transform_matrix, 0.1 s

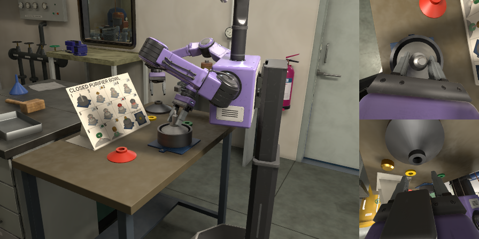R 538 -363 961, -25 50 -83, -89 -45 0, 62. L 302 72 960, 31 46 -83, 83 -55 0, 49. Base. Camera -102 1406 1471, 26 -90 -34, -96 -28 2
right matrix: 0.375 -0.892 -0.251 0.538 -0.737 -0.451 0.503 -0.363 -0.562 -0.004 -0.827 0.961; gripper: 0.062
left matrix: 0.462 0.832 0.306 0.302 0.692 -0.554 0.463 0.072 0.555 -0.002 -0.832 0.960; gripper: 0.049
base: 0.000 0.000 0.000

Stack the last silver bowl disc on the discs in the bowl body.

left matrix: 0.462 0.832 0.306 0.302 0.691 -0.554 0.464 0.072 0.556 -0.003 -0.831 0.960; gripper: 0.057
